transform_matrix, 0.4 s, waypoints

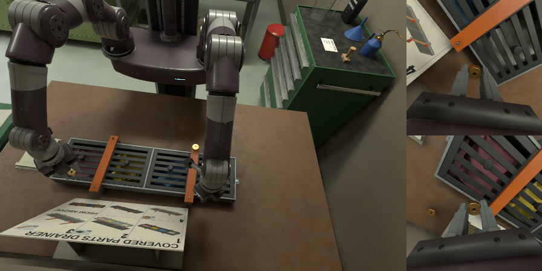R 538 -250 115, 0 0 -100, -70 71 0, 27. L 565 220 115, 0 0 -100, -70 71 0, 27. Base. Camera 770 166 812, -53 3 -85, -8 99 8
right matrix: -0.712 -0.702 0.003 0.538 -0.702 0.712 -0.004 -0.250 0.000 -0.004 -1.000 0.115; gripper: 0.027
left matrix: -0.712 -0.703 -0.002 0.565 -0.703 0.712 0.002 0.220 0.000 0.003 -1.000 0.115; gripper: 0.027
base: 0.000 0.000 0.000

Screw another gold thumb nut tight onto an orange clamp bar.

right matrix: -0.712 -0.702 0.003 0.547 -0.702 0.712 -0.003 -0.227 0.000 -0.005 -1.000 0.115; gripper: 0.017
left matrix: -0.712 -0.702 -0.002 0.566 -0.702 0.712 0.002 0.199 0.000 0.002 -1.000 0.115; gripper: 0.017
